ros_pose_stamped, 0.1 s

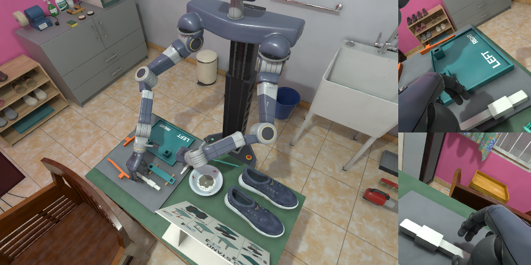R 689 -131 52, 13 22 -97, 99 -4 12, 30, tips 15 24 124, 23 69 125, 6 69 125, -10 40 66, -21 39 60. L 489 22 74, -22 2 -97, 6 100 0, 48, tips 15 -16 124, 24 -78 125, 6 -78 125, -10 -40 66, -22 -39 60. Base. Camera 908 411 1039, -48 -36 -80, -55 84 -5
right_pose: {position: {x: 0.6889, y: -0.1308, z: 0.0521}, orientation: {x: -0.709, y: -0.694, z: -0.123, w: 0.035}}
right_gripper: {position: 0.0300}
right_thumb: {thumb_x: 0.0148, thumb_y: 0.0244, thumb_z: 0.1242}
right_index: {index_x: 0.0234, index_y: 0.0694, index_z: 0.1254}
right_middle: {middle_x: 0.0061, middle_y: 0.0695, middle_z: 0.1254}
right_ring: {ring_x: -0.0096, ring_y: 0.0404, ring_z: 0.0656}
right_little: {little_x: -0.0213, little_y: 0.0394, little_z: 0.0596}
left_pose: {position: {x: 0.4891, y: 0.0219, z: 0.0738}, orientation: {x: -0.031, y: -0.993, z: -0.005, w: 0.112}}
left_gripper: {position: 0.0475}
left_thumb: {thumb_x: 0.0150, thumb_y: -0.0156, thumb_z: 0.1244}
left_index: {index_x: 0.0236, index_y: -0.0783, index_z: 0.1255}
left_middle: {middle_x: 0.0060, middle_y: -0.0779, middle_z: 0.1251}
left_ring: {ring_x: -0.0098, ring_y: -0.0399, ring_z: 0.0660}
left_little: {little_x: -0.0215, little_y: -0.0389, little_z: 0.0597}
base: {forward: 0.0000, left: 0.0000, turn_left: 0.000}

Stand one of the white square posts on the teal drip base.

right_pose: {position: {x: 0.6884, y: -0.1306, z: 0.0361}, orientation: {x: -0.709, y: -0.694, z: -0.123, w: 0.035}}
right_gripper: {position: 0.0211}
right_thumb: {thumb_x: 0.0147, thumb_y: 0.0287, thumb_z: 0.1242}
right_index: {index_x: 0.0234, index_y: 0.0652, index_z: 0.1253}
right_middle: {middle_x: 0.0061, middle_y: 0.0653, middle_z: 0.1254}
right_ring: {ring_x: -0.0097, ring_y: 0.0404, ring_z: 0.0657}
right_little: {little_x: -0.0211, little_y: 0.0394, little_z: 0.0597}
left_pose: {position: {x: 0.4890, y: 0.0218, z: 0.0737}, orientation: {x: -0.031, y: -0.993, z: -0.005, w: 0.112}}
left_gripper: {position: 0.0474}
left_thumb: {thumb_x: 0.0153, thumb_y: -0.0156, thumb_z: 0.1244}
left_index: {index_x: 0.0236, index_y: -0.0782, index_z: 0.1255}
left_middle: {middle_x: 0.0060, middle_y: -0.0781, middle_z: 0.1251}
left_ring: {ring_x: -0.0101, ring_y: -0.0400, ring_z: 0.0666}
left_little: {little_x: -0.0213, little_y: -0.0390, little_z: 0.0595}
